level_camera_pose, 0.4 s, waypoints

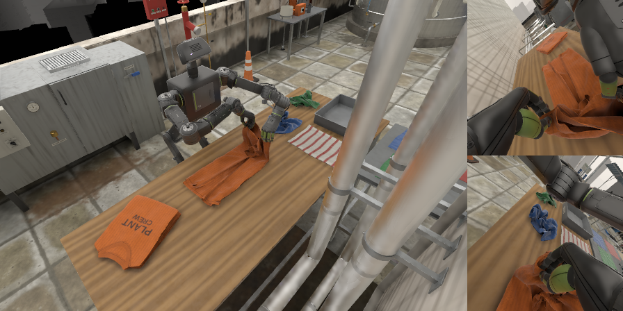R 41 947 1271, -3 100 -3, 82 4 57, 0, tips 16 47 121, 21 59 126, 4 55 124, -13 51 122, -27 53 109. L 152 945 1141, -4 100 -3, 62 5 78, 0, tips 16 -43 122, 22 -58 126, 4 -58 125, -13 -53 121, -27 -54 109. Base. Camera 1113, -3 68 73, 100 4 0
R510737568497600497582504557000t500500500i500500500m500500500r500500500l500500500 L538736535496600497562505578000t500500500i500500500m500500500r500500500l500500500 B500500500

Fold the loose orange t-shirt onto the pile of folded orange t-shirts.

R503727560498600497582504557000t503521489i499482493m500494497 L530727528498600498562503578000t503476488i498516493m500507496r500500501l500499500
